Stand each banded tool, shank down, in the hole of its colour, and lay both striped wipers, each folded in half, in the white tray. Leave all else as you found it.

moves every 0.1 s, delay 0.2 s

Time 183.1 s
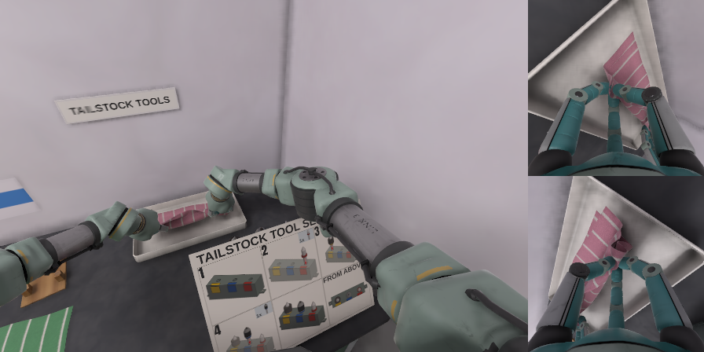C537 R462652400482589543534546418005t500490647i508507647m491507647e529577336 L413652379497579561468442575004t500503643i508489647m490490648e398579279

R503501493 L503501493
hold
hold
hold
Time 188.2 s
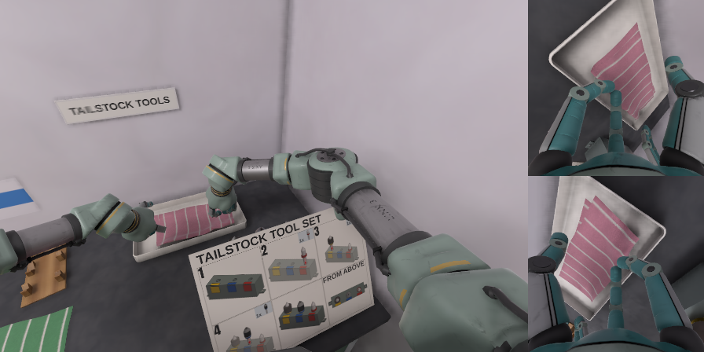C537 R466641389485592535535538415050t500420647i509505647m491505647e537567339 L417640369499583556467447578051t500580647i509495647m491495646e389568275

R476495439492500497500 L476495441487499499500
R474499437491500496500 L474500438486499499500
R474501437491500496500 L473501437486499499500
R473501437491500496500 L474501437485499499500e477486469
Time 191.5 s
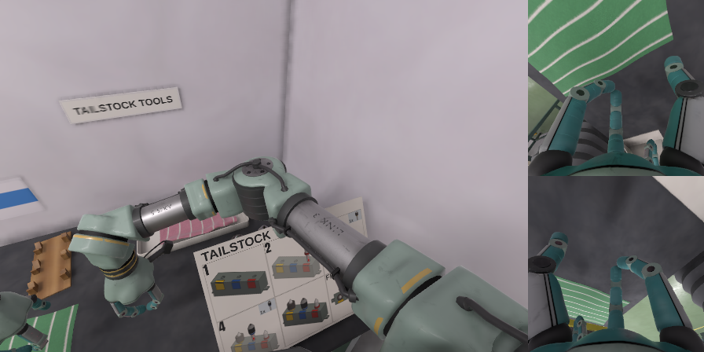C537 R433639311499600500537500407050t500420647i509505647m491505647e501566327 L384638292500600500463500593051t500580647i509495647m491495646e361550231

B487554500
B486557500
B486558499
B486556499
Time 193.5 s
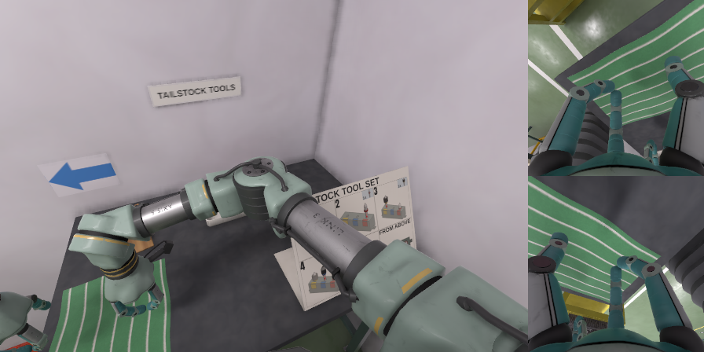C537 R435639312500600500538500407050t500420647i509505647m491505647e503566328 L385639293500600500463500593051t500580647i509495647m491495646e362551232

hold
hold
R501509498 L501509498
R500521498 L501521497
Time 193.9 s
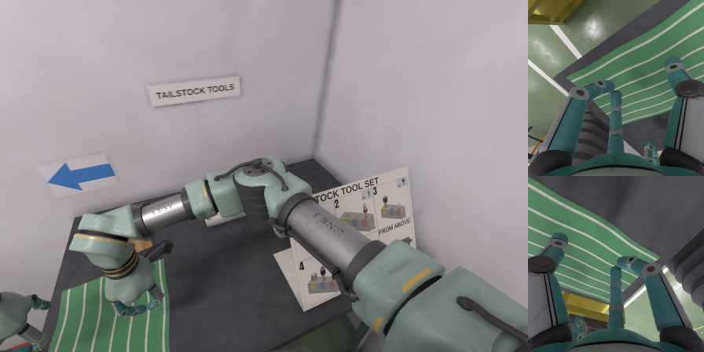C537 R434639312499600500538500407050t500420647i509505647m491505647e502566327 L385638293500600500463500593051t500580647i509495647m491495646e362551232

R500536497 L500536496
R498545497 L499545496500499500500
R499546497 L499546496
R499541497500499500500 L500541496
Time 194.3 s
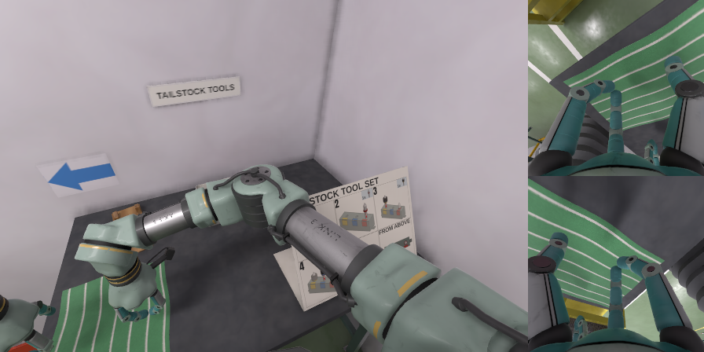C537 R434646312500600500537500407050t500420647i509505647m491505647e502570327 L385646292500600500463500593051t500580647i509495647m491495646e362554233

R501533498 L500533497
R502526498 L501525498
R502516499 L502515499
hold
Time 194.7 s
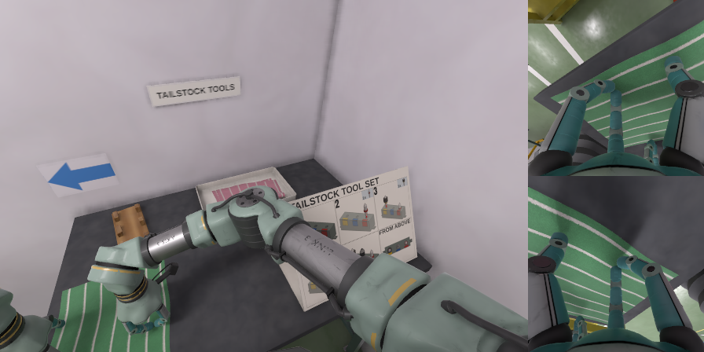C537 R433660311500600500538500408050t500420647i509505647m491505647e500579323 L384660291500600500462500592051t500580647i509495647m491495646e363562235

L501502500
L501502500
hold
hold
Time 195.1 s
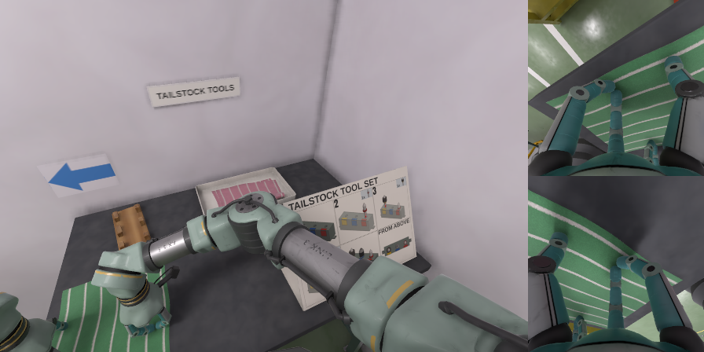C537 R433662311500600500538500408050t500420647i509505647m491504647e499582323 L384663291500600500462500592051t500580647i509495646m491495646e363564237

Lt500488502
Lt500470506
Lt500470505
Lt500467501
Lt500467499
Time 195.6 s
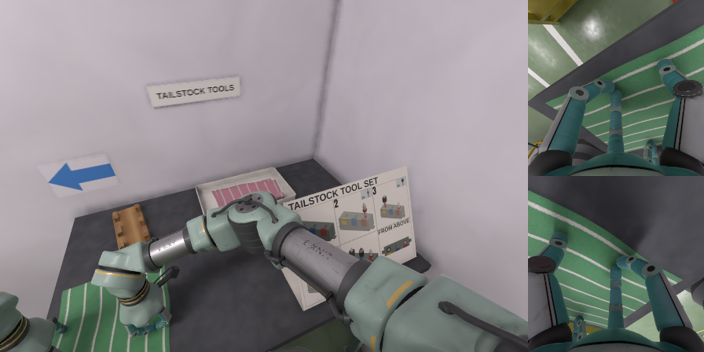C537 R433662311500600500538500408050t500420647i509505647m491505647e499582322 L383662292500600501462499592043t500568650i509494646m491495646e363564237

Lt500467496
Lt500471496
Lt500475496
Lt500479496
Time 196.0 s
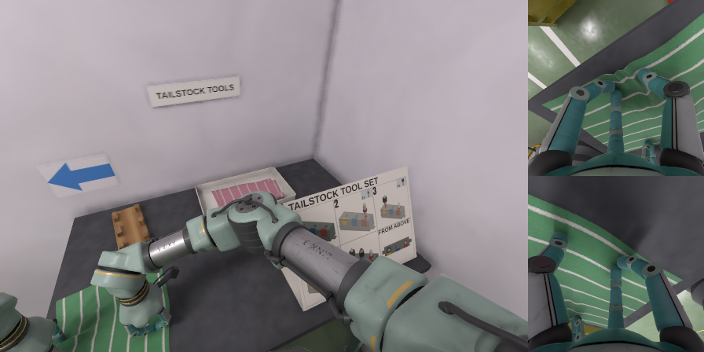C537 R433662311500600500538500408050t500420647i509505647m491505647e499582322 L383662293499600503462497593024t500540650i509495646m491495646e363564236

Lt500480495
Lt500480495
Lt500482494
Lt500482494
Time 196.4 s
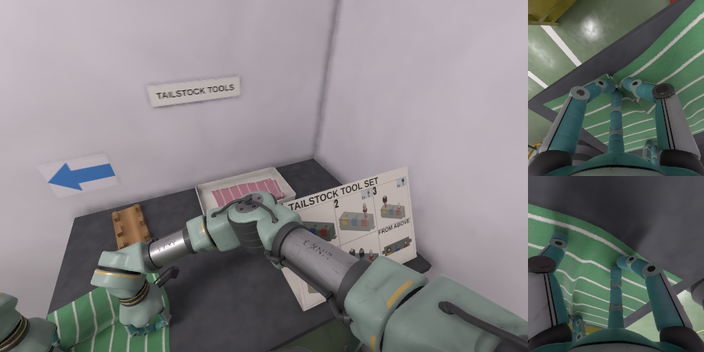C537 R433662311500600500538500408050t500420647i509505647m491505647e499582322 L384663292500600502462498593007t500516646i509496646m491496646e363565236

Lt500482492
hold
hold
hold
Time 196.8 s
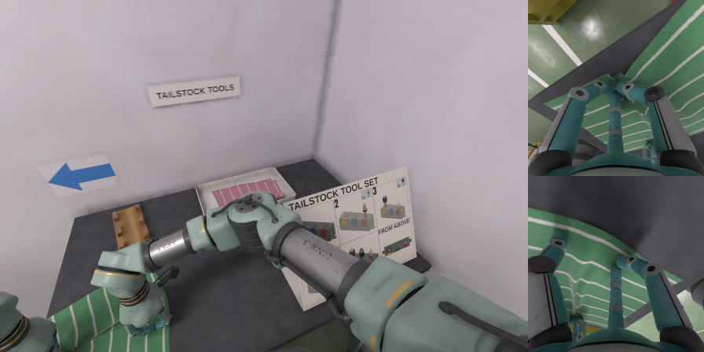C537 R433662311500600500538500408050t500420647i509505647m491505647e499582322 L384662292500600501462499593004t500509646i508493646m492493646e363564236

Rt500513502
Rt500530505
Rt500530504
Rt500533500
Rt500534498
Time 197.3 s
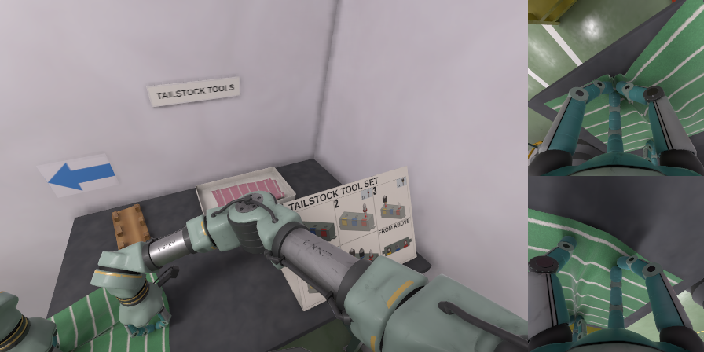C537 R433662312499600500538501408041t500434650i509506647m491506647e499582322 L384662292500600501462499593004t500509646i508493646m492493646e363564236

Rt500533496
Rt500528496
Rt500523496
Rt500520497
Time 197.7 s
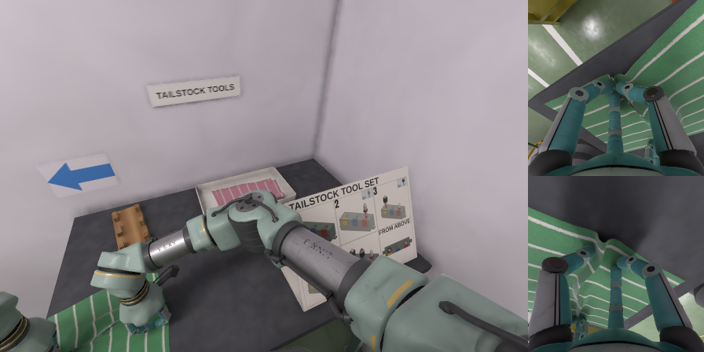C537 R432662312499600502538502408023t500461649i508505647m491505647e500581322 L384662292500600501462499593004t500509645i508493646m492493646e363564236

Rt500519496
Rt500518495
Rt500518494
Rt500518493
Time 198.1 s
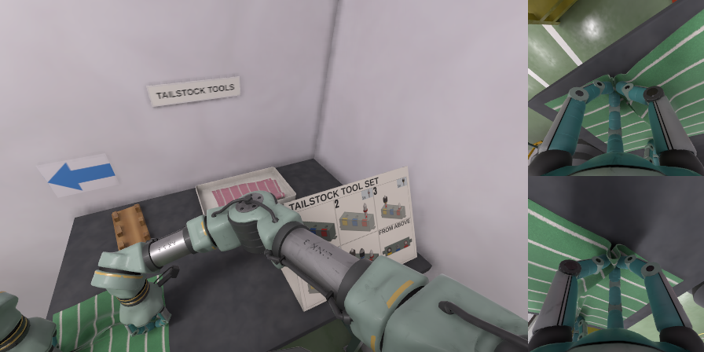C537 R433662312499600501538501408006t500485645i508503646m491503646e500582322 L384662292500600501462499593004t500509645i508493646m492493646e363564236

Rt500517493
hold
hold
hold
hold
